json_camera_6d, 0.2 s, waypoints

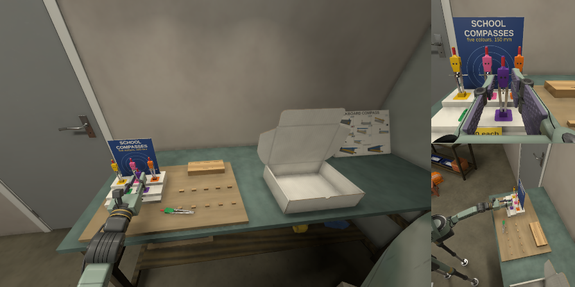R -321 148 594, -11 -54 83, 99 -5 10, 30. Base. Camera 569, 0 -86 -51
{"arm": {"position": [-0.321, 0.148, 0.594], "rotation": [0.013, -0.840, -0.543, 0.994, -0.050, 0.101], "gripper": 0.030}, "base": [0.000, 0.000, 0.000]}

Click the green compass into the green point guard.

{"arm": {"position": [-0.319, 0.154, 0.581], "rotation": [0.014, -0.840, -0.542, 0.994, -0.049, 0.102], "gripper": 0.029}, "base": [0.000, 0.000, 0.000]}
